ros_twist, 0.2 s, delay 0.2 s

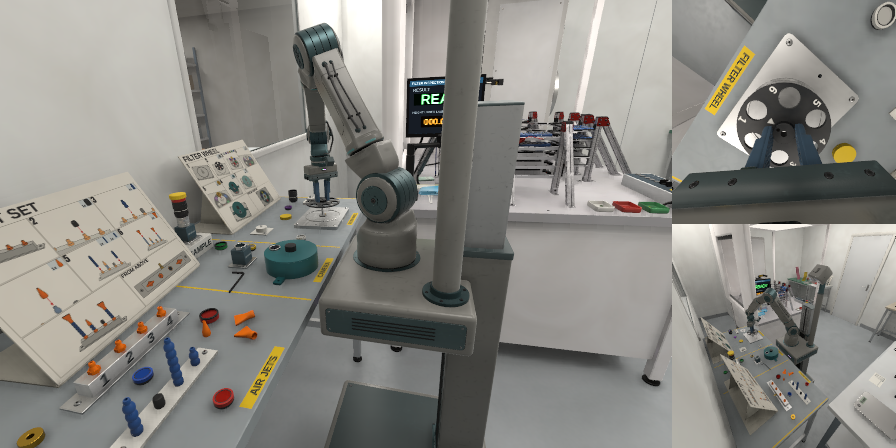R 336 -350 81, 0 1 -100, 70 71 1, 28. Base. Camera -36 757 420, 26 -90 -35, -96 -26 -5

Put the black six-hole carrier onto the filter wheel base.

twist: {linear: {x: 0.010, y: -0.005, z: -0.041}, angular: {x: 0.00, y: 0.00, z: 0.00}}
gripper: {position: 0.000}
cmd_vel: {linear: {x: 0.000, y: 0.000}, angular: {z: 0.00}}
